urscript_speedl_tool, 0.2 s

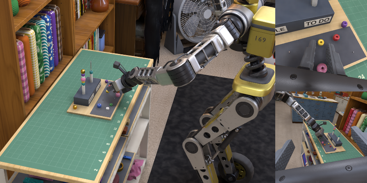R 285 744 2000, -58 9 -81, -76 -41 50, 110. L -79 1073 1669, -56 64 53, 69 0 72, 21. Camera 1864, 2 55 84, 100 -4 0

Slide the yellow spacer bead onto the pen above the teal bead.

speedl(in_tool([0.000, 0.000, 0.000, 0.00, 0.00, 0.00]), a=5) # right
rq_move(0) # right
speedl(in_tool([0.000, 0.000, 0.000, -0.01, 0.00, 0.01]), a=5) # left
rq_move(206) # left
